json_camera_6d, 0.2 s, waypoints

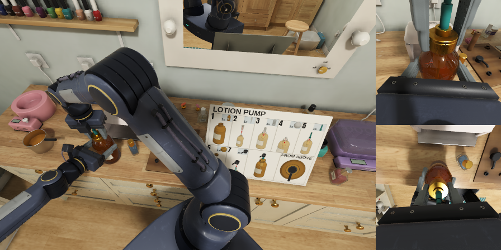R -340 40 698, -1 61 80, 100 -1 2, 42. L -337 75 754, 37 -49 79, 92 31 -23, 78. Base. Head -42 53. Camera 750, 0 -60 -80
{"right": {"position": [-0.340, 0.040, 0.698], "rotation": [-0.023, -0.795, 0.606, 1.000, -0.015, 0.018], "gripper": 0.042}, "left": {"position": [-0.337, 0.075, 0.754], "rotation": [0.133, -0.815, -0.565, 0.920, 0.313, -0.234], "gripper": 0.078}, "base": [0.000, 0.000, 0.000], "head": [-0.738, 0.920]}

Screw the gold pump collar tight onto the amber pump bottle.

{"right": {"position": [-0.339, 0.040, 0.697], "rotation": [0.461, -0.705, 0.539, 0.888, 0.369, -0.275], "gripper": 0.032}, "left": {"position": [-0.338, 0.075, 0.755], "rotation": [0.136, -0.820, -0.556, 0.922, 0.310, -0.232], "gripper": 0.072}, "base": [0.000, 0.000, 0.000], "head": [-0.727, 0.917]}
